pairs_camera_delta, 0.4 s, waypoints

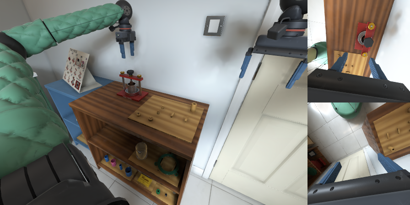R 349 -76 398, 0 84 54, -74 -36 57, 110. L -151 -280 738, 0 84 55, 54 -46 71, 65. Camera 1262, 0 -84 -54

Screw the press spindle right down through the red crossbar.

R: position x=+0 y=+0 z=+1 | L: position x=+1 y=-1 z=-10 rotation rx=-0.1 ry=+0.0 rz=+0.0
